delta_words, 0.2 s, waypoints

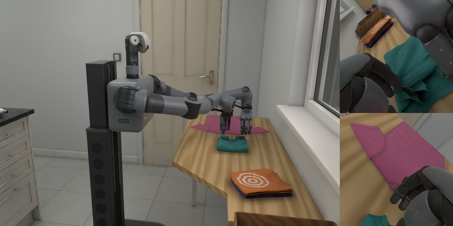R 324 551 1664, 0 100 -2, 17 2 99, 35, tips 16 21 124, 26 73 125, 6 73 125, -15 73 121. L 442 553 1645, -2 99 -13, 17 13 98, 35, tips 16 -21 123, 26 -73 125, 6 -73 124, -15 -73 121. Base. Camera 614, 0 26 97, 100 0 0

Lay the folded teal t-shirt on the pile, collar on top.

R right 1 up 2 away 4 tipaway 1 open 1t500500500i500500500m500500500r500500500 L right 1 up 2 away 5 tipaway 1 tipright 1 open 1t500500500i500500500m500500500r500500500
